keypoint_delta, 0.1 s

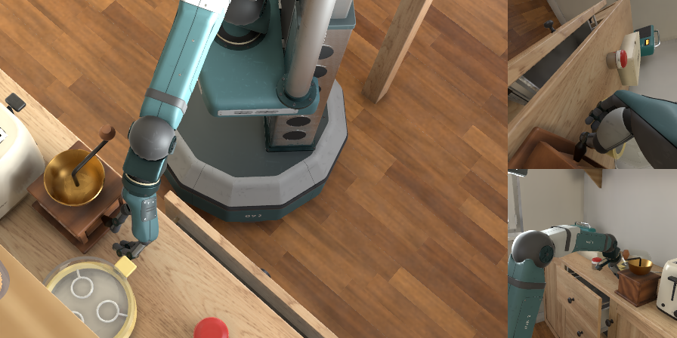R -141 1501 425, -59 80 -9, 42 20 -89, 16, tips 16 33 124, 22 64 125, 5 64 126. Camera 2379, 7 93 35, 100 -7 0

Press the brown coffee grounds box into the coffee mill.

R501500499495499509504503492t498488501i500503500m500502500
